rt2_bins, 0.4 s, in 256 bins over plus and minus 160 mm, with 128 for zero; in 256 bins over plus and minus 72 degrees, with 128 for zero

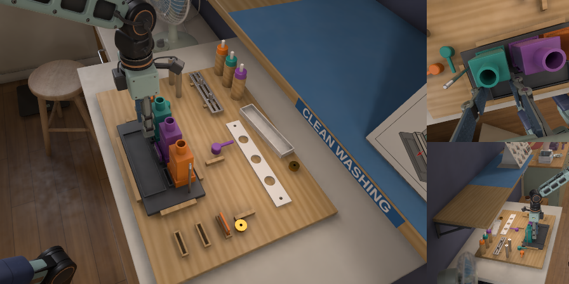R 521 60 90, -1 0 -100, -33 -94 0, 42. Base. Camera 250 -398 671, 48 41 -78, 72 -69 8

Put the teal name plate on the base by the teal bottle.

0 129 129 128 128 128 128 193 128 128 128
